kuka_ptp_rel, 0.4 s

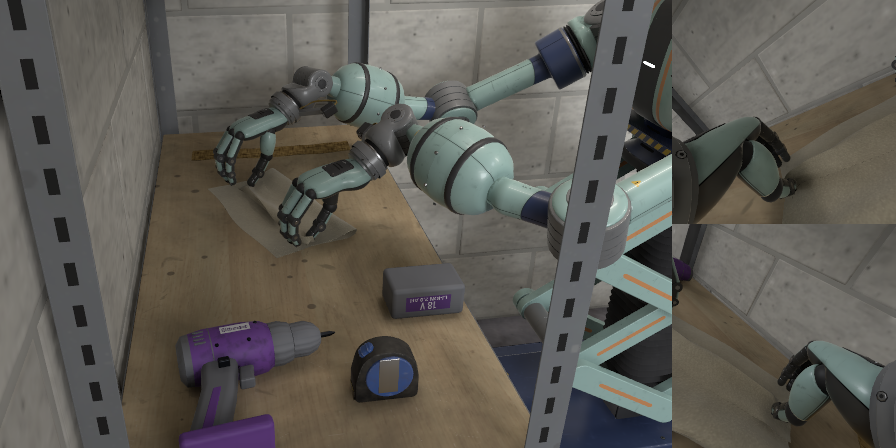R joints 56 13 -25 63 39 -55 -5, 783 -135 22, 29 19 -94, 88 34 34, 25, tips 15 27 124, 21 67 125, 4 68 125, -13 68 122. L joints 70 19 -72 86 14 -86 83, 703 81 21, 34 4 -94, -87 -35 -34, 25, tips 15 -27 124, 21 -67 126, 4 -67 125, -13 -67 122. Torso joints 121. Camera 803 1014 534, -15 -87 -47, -99 16 0

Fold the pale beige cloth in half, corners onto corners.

R: PTP_REL {A1 0.44, A2 0.41, A3 0.15, A4 1.63, A5 -0.15, A6 -1.70, A7 0.94}
R: GRIP(32.8)
R: SET_thumb({thumb_x 0.4, thumb_y -3.3, thumb_z -0.3})
R: SET_index({index_x 0.0, index_y 2.9, index_z 0.1})
R: SET_middle({middle_x 0.0, middle_y 1.9, middle_z 0.0})
R: SET_ring({ring_x -0.4, ring_y 3.2, ring_z 0.3})
L: PTP_REL {A1 0.78, A2 0.06, A3 0.70, A4 1.11, A5 0.67, A6 -1.47, A7 -0.65}
L: GRIP(32.6)
L: SET_thumb({thumb_x 0.5, thumb_y 3.1, thumb_z 0.7})
L: SET_index({index_x 0.0, index_y -2.5, index_z 0.0})
L: SET_middle({middle_x 0.0, middle_y -2.8, middle_z 0.5})
L: SET_ring({ring_x 0.0, ring_y -2.9, ring_z 0.0})
